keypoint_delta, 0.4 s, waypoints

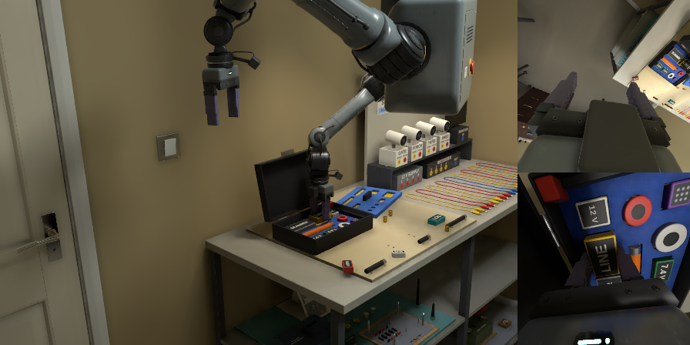R 194 741 1862, 0 100 0, 66 0 -75, 47. L -99 258 1334, 0 100 0, 44 0 90, 94. Base. Camera 803, -1 29 96, 100 4 0

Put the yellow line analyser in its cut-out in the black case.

R500510500490500511510500488 B500500500
